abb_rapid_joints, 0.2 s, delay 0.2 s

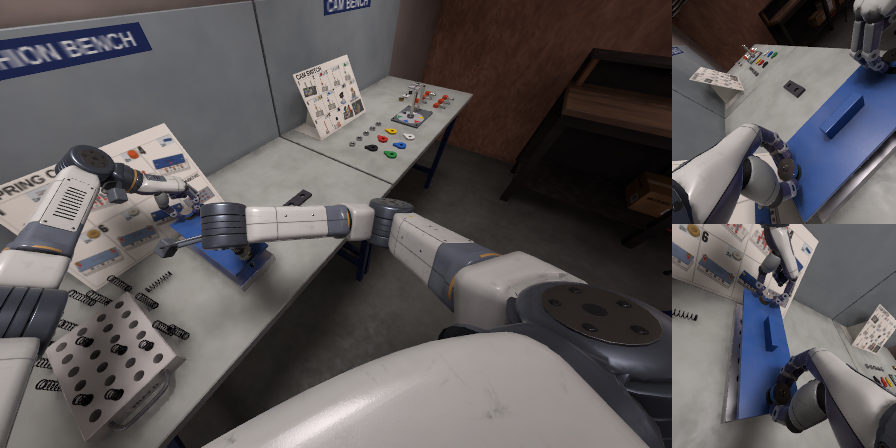R joints 60 11 -72 106 26 -102 76, 511 48 112, 0 0 -100, 100 -1 0, 29, tips 14 24 125, 24 68 125, 6 68 125, -10 42 56, -22 42 51. L joints 70 19 -46 40 82 -78 -61, 718 177 113, 0 0 -100, -33 94 0, 28, tips 16 -25 125, 24 -67 125, 6 -69 125, -10 -42 56, -22 -42 51. Torso joints 719. Base. Camera 120 -32 587, 59 -27 -76, -41 -91 0
T_ROB_R: MoveAbsJ [60.1,10.9,-71.5,105.6,26.0,-102.1,76.1], vmax, fine, tool0;
T_ROB_R: g_MoveTo 28.7;
T_ROB_R: Set_thumb [14.5,24.2,124.5];
T_ROB_R: Set_index [23.6,68.2,124.9];
T_ROB_R: Set_middle [6.3,67.7,125.5];
T_ROB_R: Set_ring [-9.6,42.1,56.1];
T_ROB_R: Set_little [-22.0,41.7,50.9];
T_ROB_L: MoveAbsJ [70.0,19.4,-46.0,40.2,81.5,-78.4,-61.3], vmax, fine, tool0;
T_ROB_L: g_MoveTo 28.1;
T_ROB_L: Set_thumb [15.5,-25.1,124.6];
T_ROB_L: Set_index [24.1,-67.5,125.1];
T_ROB_L: Set_middle [6.4,-68.8,125.0];
T_ROB_L: Set_ring [-10.1,-41.9,55.8];
T_ROB_L: Set_little [-22.0,-41.6,50.5];
Set_torso [718.8];
Set_base [0.0,0.0,0.0];

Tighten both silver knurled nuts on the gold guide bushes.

T_ROB_R: MoveAbsJ [61.4,18.8,-71.4,108.3,36.4,-83.4,52.6], vmax, fine, tool0;
T_ROB_R: g_MoveTo 35.1;
T_ROB_R: Set_thumb [14.7,21.5,123.7];
T_ROB_R: Set_index [23.6,71.2,124.9];
T_ROB_R: Set_middle [6.3,71.9,124.7];
T_ROB_R: Set_ring [-9.6,39.9,59.1];
T_ROB_R: Set_little [-22.0,40.7,51.9];
T_ROB_L: MoveAbsJ [63.6,26.3,-48.1,61.3,67.9,-67.5,-22.3], vmax, fine, tool0;
T_ROB_L: g_MoveTo 34.8;
T_ROB_L: Set_thumb [15.4,-20.8,124.6];
T_ROB_L: Set_index [24.2,-71.5,125.3];
T_ROB_L: Set_middle [6.4,-71.4,125.0];
T_ROB_L: Set_ring [-10.1,-41.9,56.8];
T_ROB_L: Set_little [-21.4,-41.2,50.7];
Set_torso [719.9];
Set_base [0.1,-0.1,0.0];
